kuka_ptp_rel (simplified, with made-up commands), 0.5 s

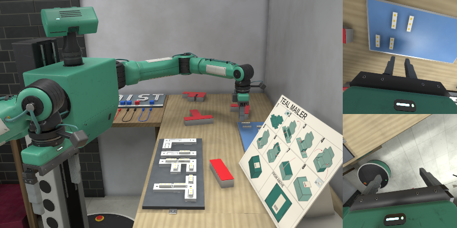R joints -24 87 50 109 97 -116 19, 405 -563 223, 0 0 -100, 0 -100 0, 110. L joints 89 55 -88 87 90 -91 47, 643 387 74, -1 0 -100, 27 -96 0, 28. Torso joints 517. Base. Camera 862 -1034 606, -35 87 -34, 93 35 -4

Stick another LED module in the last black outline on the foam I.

L: PTP_REL {A1 -2.74, A2 -0.31, A3 0.07, A4 -6.45, A5 -1.29, A6 2.50, A7 -6.14}
